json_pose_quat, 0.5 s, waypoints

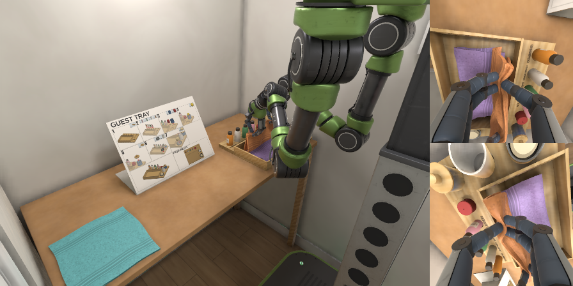R 498 -240 123, 8 0 -100, -95 29 -8, 0, tips 0 -5 141, 12 12 145, -12 11 145. L 489 -88 114, 11 0 -99, 99 0 11, 2, tips 0 8 142, 12 -12 146, -12 -11 145. Base. Camera -172 787 677, 63 -60 -50, -69 -72 -2
{"right": {"position": [0.498, -0.240, 0.123], "rotation": [0.034, -0.594, 0.803, -0.026], "gripper": 0.000, "thumb": [0.000, -0.005, 0.141], "index": [0.012, 0.012, 0.145], "middle": [-0.012, 0.011, 0.145]}, "left": {"position": [0.489, -0.088, 0.114], "rotation": [0.039, 0.707, 0.705, 0.041], "gripper": 0.002, "thumb": [0.000, 0.008, 0.142], "index": [0.012, -0.012, 0.146], "middle": [-0.012, -0.011, 0.145]}, "base": [0.000, 0.000, 0.000]}

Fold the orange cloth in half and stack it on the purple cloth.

{"right": {"position": [0.481, -0.240, 0.097], "rotation": [0.053, -0.593, 0.802, -0.042], "thumb": [0.000, 0.010, 0.132], "index": [0.012, -0.003, 0.138], "middle": [-0.012, -0.006, 0.137]}, "left": {"position": [0.466, -0.088, 0.091], "rotation": [0.051, 0.706, 0.704, 0.054], "gripper": 0.000, "thumb": [0.000, -0.010, 0.133], "index": [0.012, 0.006, 0.138], "middle": [-0.012, 0.006, 0.137]}}
